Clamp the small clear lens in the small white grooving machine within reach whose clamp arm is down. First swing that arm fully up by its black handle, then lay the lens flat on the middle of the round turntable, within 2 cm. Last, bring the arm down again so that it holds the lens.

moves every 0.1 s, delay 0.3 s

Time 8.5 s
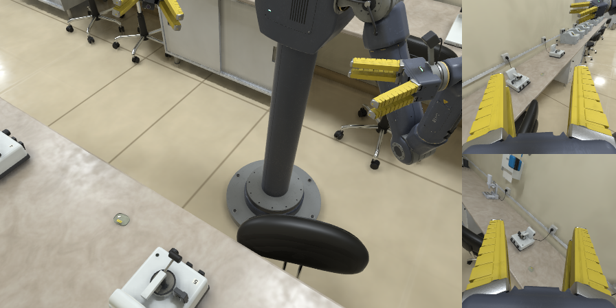C549 R450602448509507401406468489110e397618575 L569621407401511491491501600110e638698434

hold
L507499499499500497500
L518497498497500492500
L528493496496501487500
L532490494496503483500
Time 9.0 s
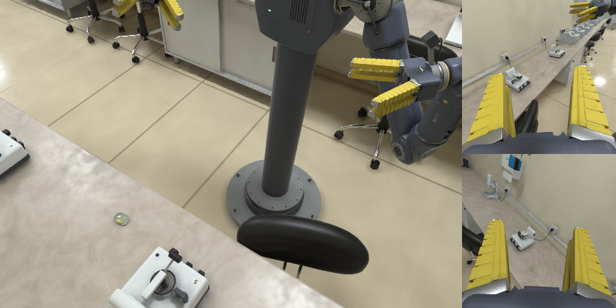C549 R450602448509507401406468489110e397618575 L570621406401512491491501600110e639697433

L530486491497505481500
L526483490498507481500
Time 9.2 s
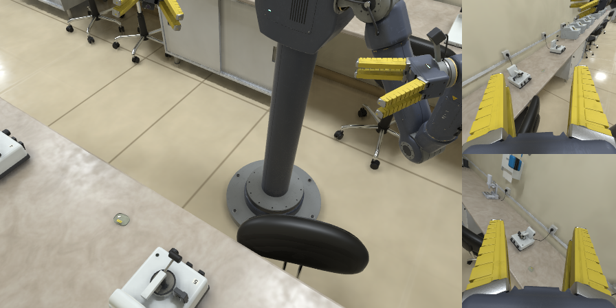C549 R450602448509507401406468489110e397618575 L576620406403520491491505600110e648690431

L520481488499509482500
L516479486500510483500
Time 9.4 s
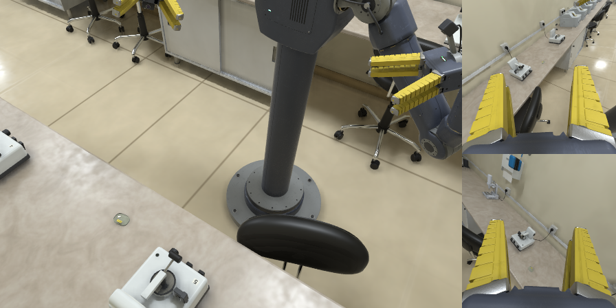C549 R450602448509507401406468489110e397618575 L582617404406533493496508600110e659679427

L512478484502511483500
L509476482503512484500
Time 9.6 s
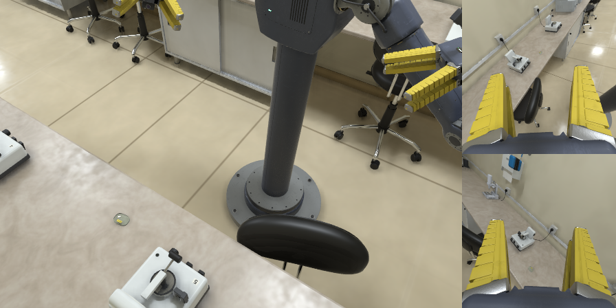C549 R450602448509507401406468489110e397618575 L587613402411545499503509600110e668665422

L502476479505512486500
L495476476506513488500
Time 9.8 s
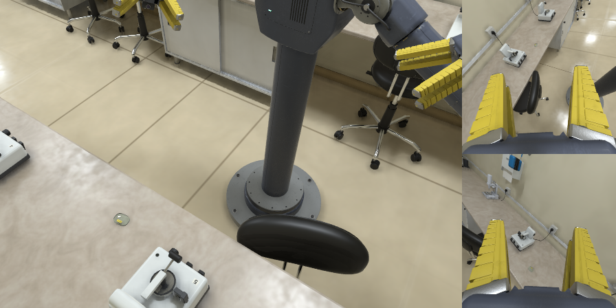C549 R450602448509507401406468489110e397618575 L589608399417555507512506599110e674651418

L483482477506514494500
L470491481506514503500
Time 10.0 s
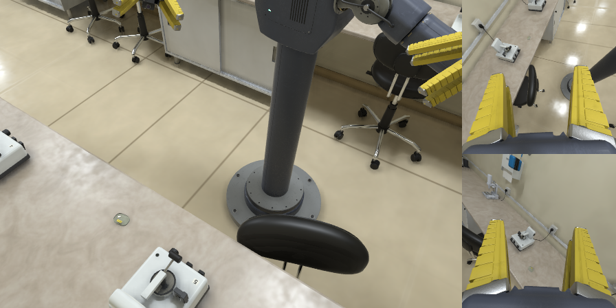C549 R450602448509507401406468489110e397618575 L590603394424563516522501598110e677635414

L462501487507510512500
L460507493507505517500
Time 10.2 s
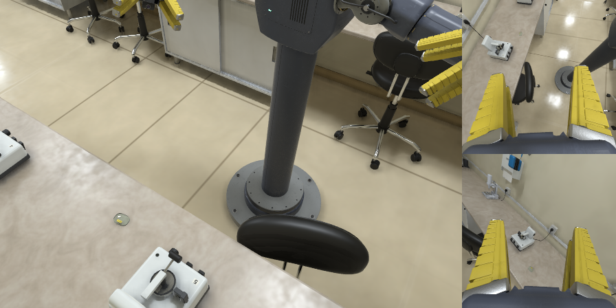C549 R450602448509507401406468489110e397618575 L588599390431567527532495595110e679619412

L462509498507500519500
L464510500507497520500
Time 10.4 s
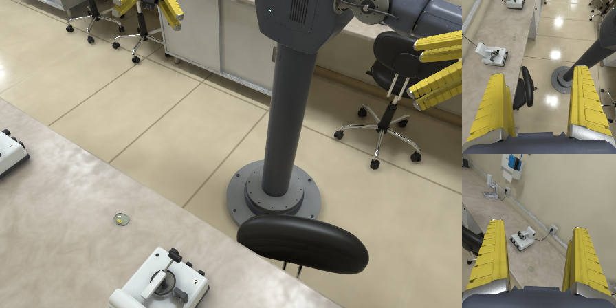C549 R450602448509507401406468489110e397618575 L580599386429561536540492591110e678609411

L467510500509494519500
L470510499510492518500
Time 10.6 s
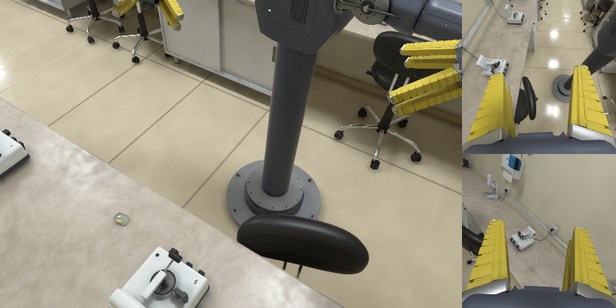C549 R450602448509507401406468489110e397618575 L572601386423549540542493590110e678609410

L472511498511491516500
L473512496511489515500e499535504
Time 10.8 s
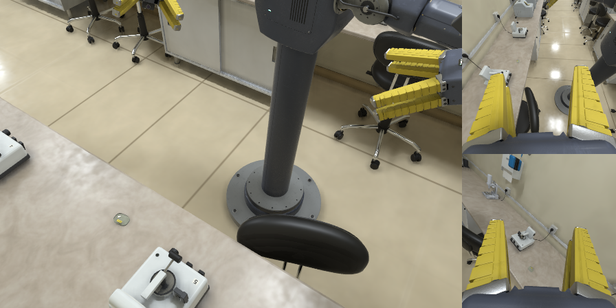C549 R450602448509507401406468489110e397618575 L565603385416537540540493591110e678614411

L475513494512488514500
L476516492512487512500
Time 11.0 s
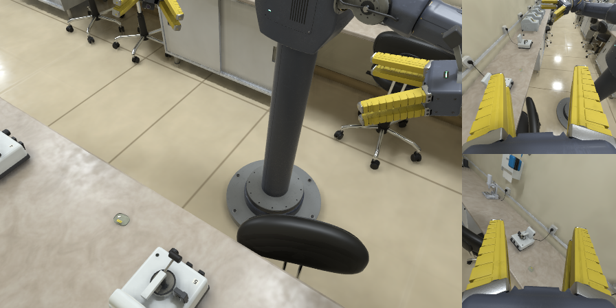C549 R450602448509507401406468489110e397618575 L559605385410524537536490593110e678620411

L477519489513487510500
L477522488513486509500
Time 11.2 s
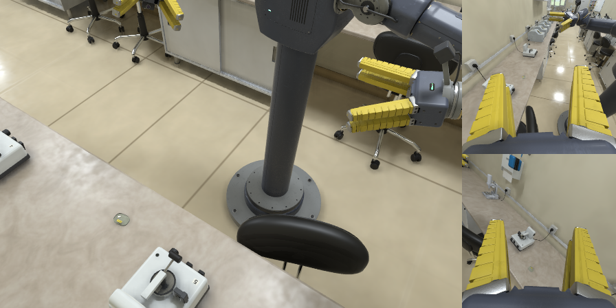C549 R450602448509507401406468489110e397618575 L554608383406513531529486595110e677626412

L476527487514485508500
L474531486514485506500
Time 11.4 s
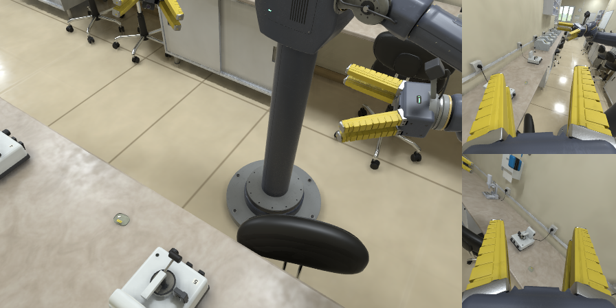C549 R450602448509507401406468489110e397618575 L549612381403505523522479595110e676632412

L472534486514485505500
L469537487513485504500
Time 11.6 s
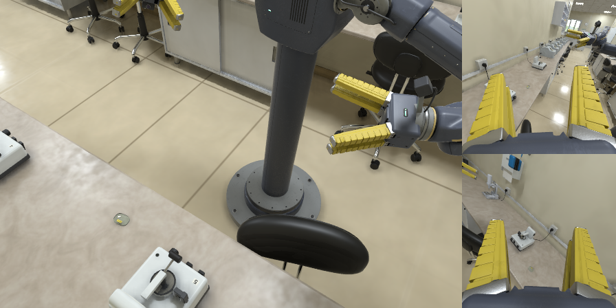C549 R450602448509507401406468489110e397618575 L545617378401498513514471595110e675639413

L466539489513485504500
L463538490512486503490
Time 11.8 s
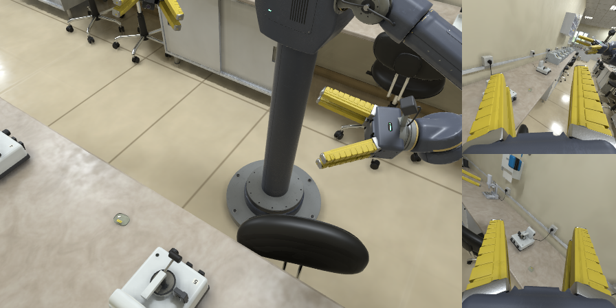C549 R450602448509507401406468489110e397618575 L539624374400494503505462592110e672644413

L460536493510487503500
L458533495508488502480
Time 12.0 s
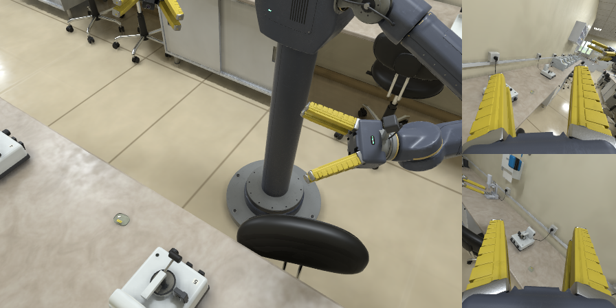C549 R450602448509507401406468489110e397618575 L532633371401492492497454589110e669649412

L455531497507489500500e463506477
L454529496506489498470
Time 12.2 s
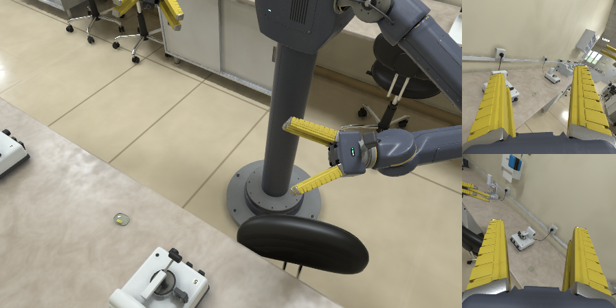C549 R450602448509507401406468489110e397618575 L525641369402491482490448585110e663653409

L453529496505489495500e455503475
L453529495504490491476e452501475
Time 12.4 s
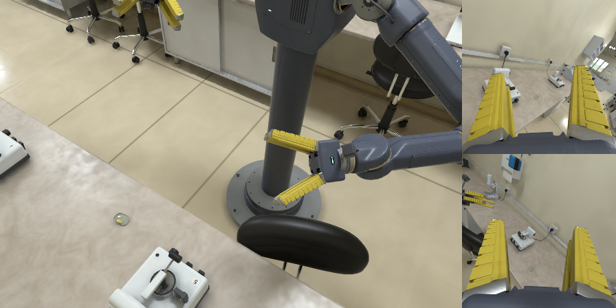C549 R450602448509507401406468489110e397618575 L516647368404491474483444581105e656655405

L455530494503491487500e451494474
L459531493502491484490
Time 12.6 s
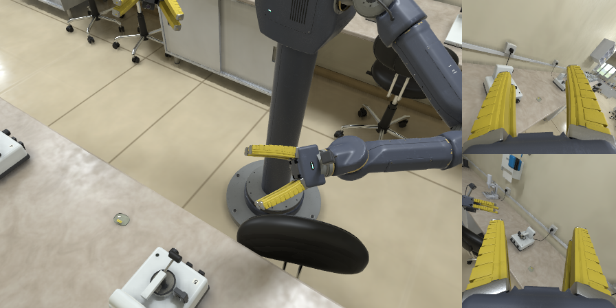C549 R450602448509507401406468489110e397618575 L507654366406495466475441577081e647656400

L465530492501492482500
L470530492501493480486
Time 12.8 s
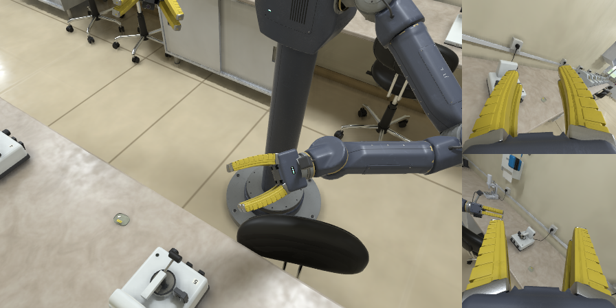C549 R450602448509507401406468489110e397618575 L498661364408504460465442574070e638656395

L475529492501494480500
L479528493501494480500
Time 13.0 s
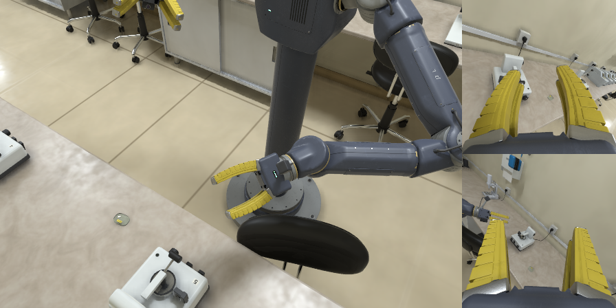C549 R450602448509507401406468489110e397618575 L491667362412515455454447571061e629653390

L482526493501494480500
L483524493500495480500
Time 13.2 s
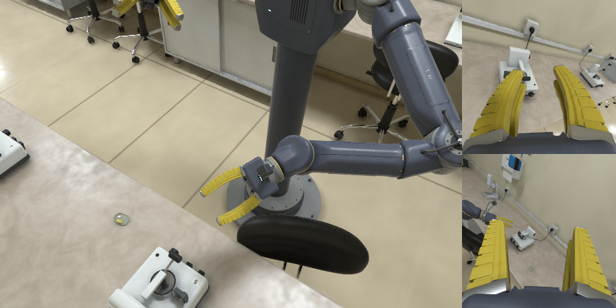C549 R450602448509507401406468489110e397618575 L485674360417528451444454569051e620650387

L485523493500495480500
L486522494501495480500
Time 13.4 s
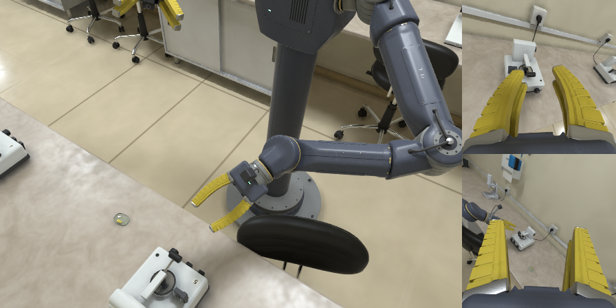C549 R450602448509507401406468489110e397618575 L482679358424539448435462566050e612648384

L486519496501494480500
L485517497500494480500
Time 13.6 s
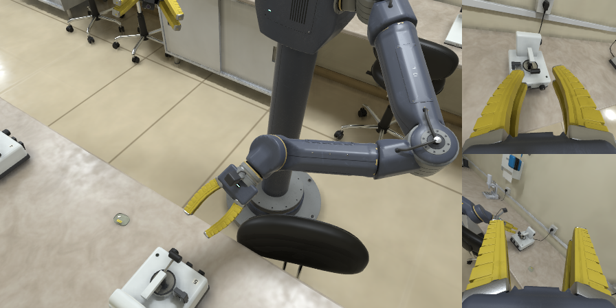C549 R450602448509507401406468489110e397618575 L479684357432549446428471564050e604645383

L485515499500494482500
L487512500500495484500
